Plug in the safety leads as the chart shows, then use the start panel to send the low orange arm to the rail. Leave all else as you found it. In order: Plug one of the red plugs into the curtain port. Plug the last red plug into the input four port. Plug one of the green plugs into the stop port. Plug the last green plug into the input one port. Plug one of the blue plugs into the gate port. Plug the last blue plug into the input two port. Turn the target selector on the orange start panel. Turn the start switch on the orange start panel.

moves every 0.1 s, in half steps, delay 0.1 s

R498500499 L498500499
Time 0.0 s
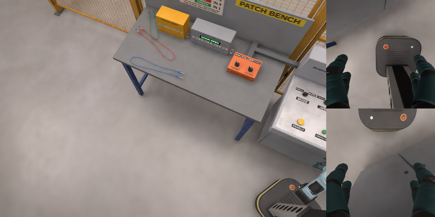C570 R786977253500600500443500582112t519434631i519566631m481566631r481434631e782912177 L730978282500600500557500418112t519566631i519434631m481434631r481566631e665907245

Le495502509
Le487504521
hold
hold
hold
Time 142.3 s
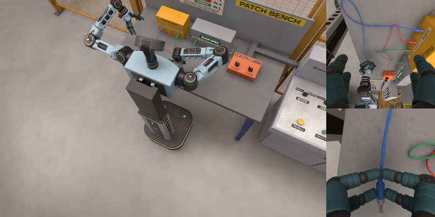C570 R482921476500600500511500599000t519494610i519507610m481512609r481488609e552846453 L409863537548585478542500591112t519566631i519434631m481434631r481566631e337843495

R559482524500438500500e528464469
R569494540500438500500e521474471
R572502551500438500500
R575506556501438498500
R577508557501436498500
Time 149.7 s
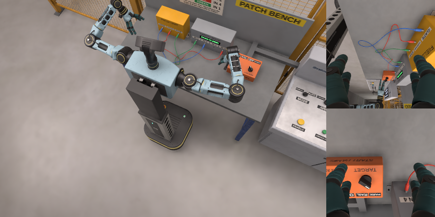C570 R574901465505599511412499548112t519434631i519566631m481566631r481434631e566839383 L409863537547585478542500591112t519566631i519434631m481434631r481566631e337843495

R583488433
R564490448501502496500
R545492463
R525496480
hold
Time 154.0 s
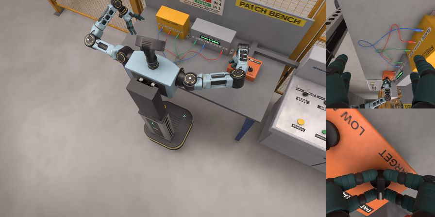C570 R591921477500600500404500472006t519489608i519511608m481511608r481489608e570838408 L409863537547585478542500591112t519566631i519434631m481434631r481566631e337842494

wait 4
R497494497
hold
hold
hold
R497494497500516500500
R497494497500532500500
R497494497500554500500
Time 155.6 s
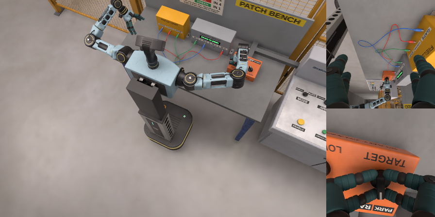C570 R591920477500600500406500533006t519488608i519511608m481511608r481489608e570838408 L409863537547585478542500591112t519566631i519434631m481434631r481566631e337843494

R499496498500596500500
R499494498500594500500
R499494498500590500500e501494504 Le501496504
R499496498500582500500
R499496498500566500500
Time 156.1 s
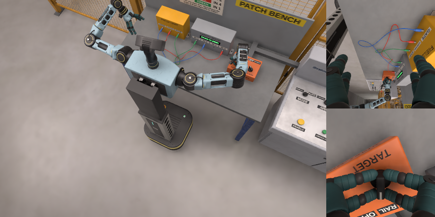C570 R591920477500600500450500587006t519489608i519511608m481511608r481489608e570838408 L409863537547585478542500591112t519566631i519434631m481434631r481566631e337842494

R499494498500550500500
R499494496500528500500
hold
hold
hold
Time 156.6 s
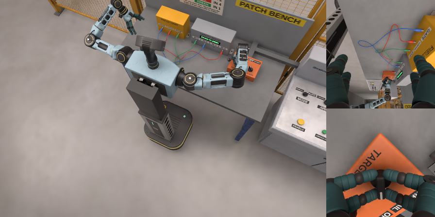C570 R591920477500600500476500597006t519488608i519511608m481512608r481490608e570838408 L409863537547585478542500591112t519566631i519434631m481434631r481566631e336842494

Rt500505497i500493495m500492495r500506495
R499494498t500502499i500498498m500497498r500502498
R499492498t500499500i500501500m500501500r500499500
R499490498t500497500i500503500m500503500r500497500
R499478498t500495500i500505500m500505500r500495500
R501464498t500489499i500511499m500510499r500488500
R504456495500490500500t500491500i500509500m500508500r500490501
R511454491500476500500t500495500m500505500
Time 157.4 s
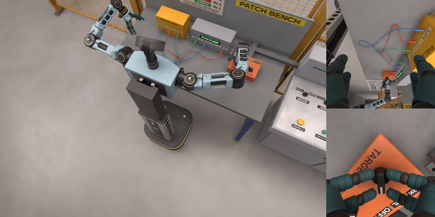C570 R591917477500600500476500597019t519482609i519517609m481518609r481484608e570837407 L409863537547585478542500591112t519566631i519434631m481434631r481566631e337842494

R521464486500456500500
R529480482500440500500
R534490479500428500500
R538496478500422500500e499498498
R539498476500420500500e500496500
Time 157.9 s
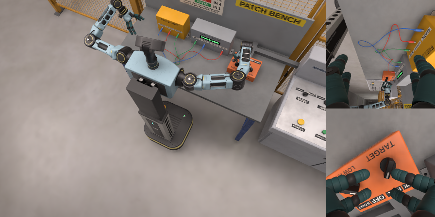C570 R595910474500600500445500584030t519477609i519523609m481523609r481477609e570836404 L409863537547585478542500591112t519566631i519434631m481434631r481566631e337842494

R539498476500420500500
R537496476501420498500
R537496476499422498500
R537498476499422498500
R539498476501422498500
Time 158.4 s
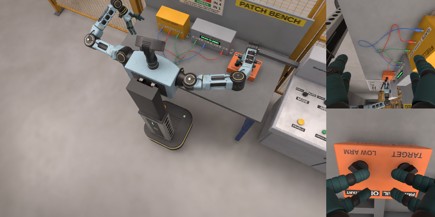C570 R604910469500600500407499537030t519477609i519523609m481523609r481477609e570836403 L409863537547585478542500591112t519566631i519434631m481434631r481566631e337842494

R536500478500422500500
R534504479500426500500
R526516483501442498500
R518530489501460498500
R511540493501478498500e504506516
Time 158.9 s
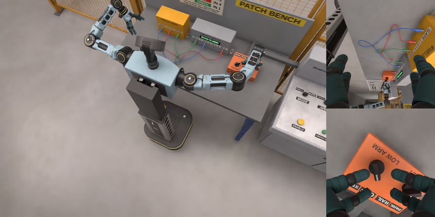C570 R612911465499600500402499481030t519477609i519523609m481523609r481477609e570838403 L409863537547585478542500591112t519566631i519434631m481434631r481566631e337842494

R503544497
R499536498
R499526498
hold
Rt500505500i500496500m500495500r500505500
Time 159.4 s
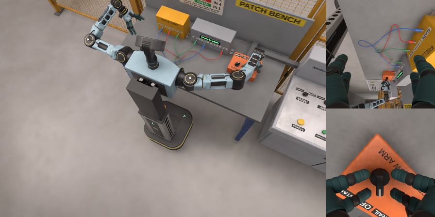C570 R613919464500600500404500472030t519477609i519523609m481523609r481477609e570839406 L409863537547585478542500591112t519566631i519434631m481434631r481566631e337842494

hold
Rt500505500i500496500m500495500r500505500
Rt500505500i500496500m500495500r500505500
Rt500505500i500496500m500495500r500505500
Rt500505500i500496500m500495500r500505500
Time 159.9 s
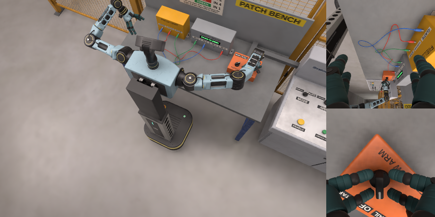C570 R613920464500600500404500472019t519483609i519519608m481518609r481482609e570839406 L409863537547585478542500591112t519566631i519434631m481434631r481566631e337842494

Rt500505500i500496500m500495500r500505500
Rt500499500i500496501m500495500r500505500
Ri500496501r500499500
Ri500496501m500501500
Rt500504498i500497497m500496497r500505496
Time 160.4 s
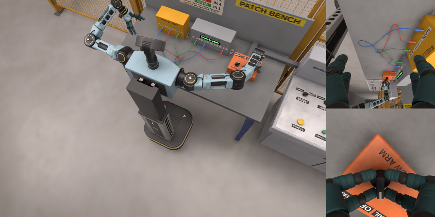C570 R614920464500600500404500472011t519486609i519513609m481512609r481487610e570839406 L409863537547585478542500591112t519566631i519434631m481434631r481566631e337842494

Rt500508496i500494494m500492494r500511493
Rt500510494i500491491m500488491r500514490
Rt500508495i500491493r500512492
hold
hold
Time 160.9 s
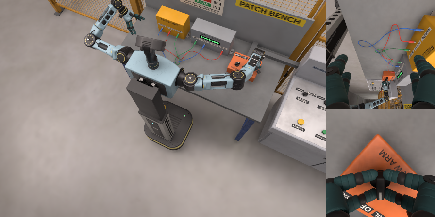C570 R614920464500600500404500472006t519488608i519511608m481511608r481488609e570839406 L409863537547585478542500591112t519566631i519434631m481434631r481566631e337842494

R496498499500514500500
R496498499500532500500
R496498499500554500500
R496496499500570500500
R496496499500584500500
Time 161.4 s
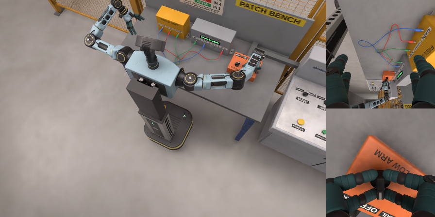C570 R614920464500600500400500493006t519488608i519511608m481511608r481488608e570840406 L409863537547585478542500591112t519566631i519434631m481434631r481566631e337842494

R496498499500590500500e503494505
R499498498500594500500
R499496498500594500500
R499496498500596500500
R499498498500594500500
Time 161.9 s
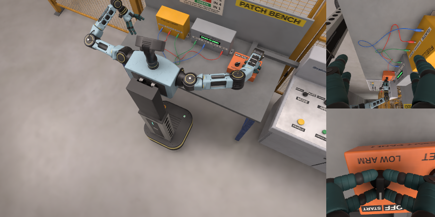C570 R613920464500600500419500559006t519489608i519511608m481511608r481488608e570839406 L409863537547585478542500591112t519566631i519434631m481434631r481566631e337842494

R499498498500590500500
R499498498499582502500
R501498496499566502500
R501498496500550500500e501492504
R499498496500528500500
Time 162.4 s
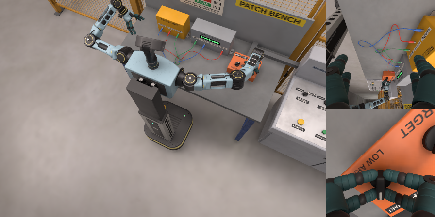C570 R613920465500600500468500595006t519489608i519511608m481511608r481488608e570839406 L409863537547585478542500591112t519566631i519434631m481434631r481566631e336842494

hold
hold
R501498496500502500500i500492494
hold
hold
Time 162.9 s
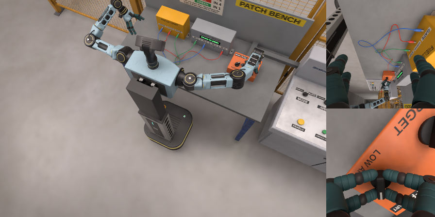C570 R613920465500600500476500597006t519488608i519511608m481512608r481490608e570838407 L409863537547585478542500591112t519566631i519434631m481434631r481566631e337842494

hold
hold
hold
R501496496t500506496i500493495m500489492r500508494
Rt500503498i500497498m500495497r500504498
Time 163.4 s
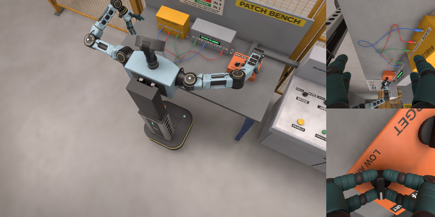C570 R613920465500600500476500597006t519488608i519511608m481512608r481490608e570838407 L409863537547585478542500591112t519566631i519434631m481434631r481566631e337842494

R501494496t500499500i500501500m500501500r500499500
R499492496t500497500i500503500m500502500r500497500
R499482496t500496500i500504500m500504500r500495500
R500468494t500499499i500501499m500501499r500497499
R496448486502504494500t500496500i500504500m500504499r500494500
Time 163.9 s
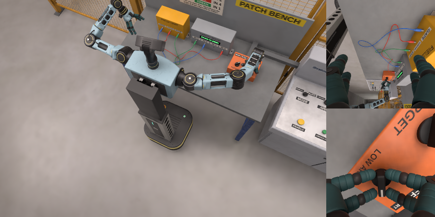C570 R613918464500600500477500597013t519485608i519515608m481516609r481486609e570838406 L409863537547585478542500591112t519566631i519434631m481434631r481566631e337842494

R489434476504506489500t500487504i500513504m500514503r500487504
R481424459504512480500t500476516i500526519m500526519r500474519
R476420442504516474500t500467522i500537522m500536522r500464522
R472420429504520466500t500464517i500537517m500535517r500463517
R468420421505522462500m500524507
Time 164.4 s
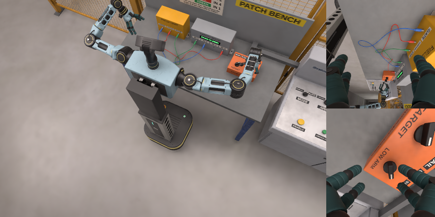C570 R611903457514599502484500599073t519455628i519544628m481545628r481456628e568836391 L409863537547585478542500591112t519566631i519434631m481434631r481566631e337842494

R466422421504524459500t500487501i500516501m500515501r500484501
R466424421502524461500t500494499
R468428426499522462500r500496499
R473436431498520466500e459530443
R479450445497516474500e469526463
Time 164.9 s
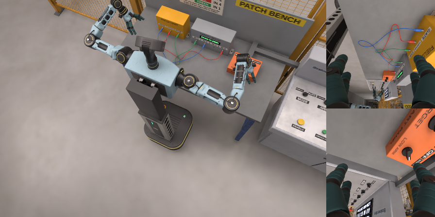C570 R604886440543590500501499600112t519434631i519566631m481566631r481434631e558844369 L409863537547585478542500591112t519566631i519434631m481434631r481566631e337842495

R484464462499512483500
R492480479499508491500
R497492489
hold
R499500498498500499500
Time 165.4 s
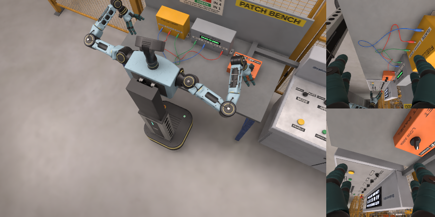C570 R602880433552585496508499600112t519434631i519566631m481566631r481434631e553847363 L409863537547585478542500591112t519566631i519434631m481434631r481566631e337842495

hold
hold
hold
hold
R499502498
hold
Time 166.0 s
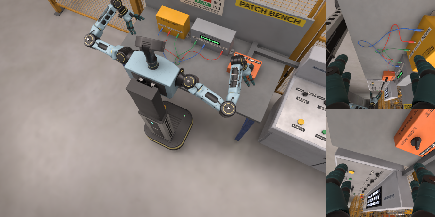C570 R602881433552585496508500600112t519434631i519566631m481566631r481434631e554847363 L409863537547585478542500591112t519566631i519434631m481434631r481566631e337842495

hold
hold
hold
R501500498
hold
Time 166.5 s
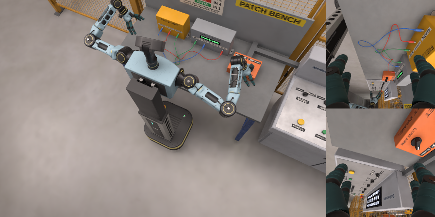C570 R602881433552585496508500600112t519434631i519566631m481566631r481434631e553847363 L409863537547585478542500591112t519566631i519434631m481434631r481566631e337842495

hold
hold
hold
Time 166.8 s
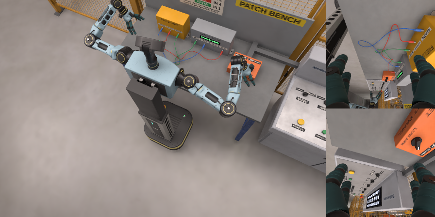C570 R602881433552585496508500600112t519434631i519566631m481566631r481434631e554847363 L409863537547585478542500591112t519566631i519434631m481434631r481566631e337842495

hold
hold
hold
hold
hold
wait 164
done
